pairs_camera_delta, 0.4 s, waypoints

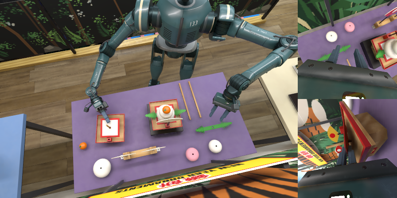R -244 132 950, 53 84 -14, -8 21 97, 7. L 346 90 812, -23 78 59, -90 -39 17, 44. Base. Camera 1020, -3 -35 -94

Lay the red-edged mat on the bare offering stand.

R: position x=+0 y=-1 z=-2 rotation rx=+0.1 ry=+0.0 rz=+0.0 grip=+6 | L: position x=+0 y=+0 z=+0 | base forward=+0 left=+0 turn_left=+0.0
